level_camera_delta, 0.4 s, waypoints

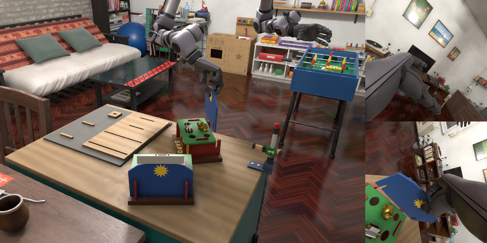R 121 415 1036, 8 87 -48, 99 -1 16, 1, tips 15 38 124, 21 54 125, 5 54 125, -12 43 56, -28 40 51. L 555 230 1242, -17 18 -97, -95 21 21, 96, tips 15 12 123, 26 -105 124, 5 -106 125, -16 -106 122, -40 -102 103. Base. Camera 1443, 1 46 89, 100 -2 0

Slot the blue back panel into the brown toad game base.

R509537501501495499499t502513495i499492497m500493497r500500500l500500500 L500500500500500500500t500500500 B500500500
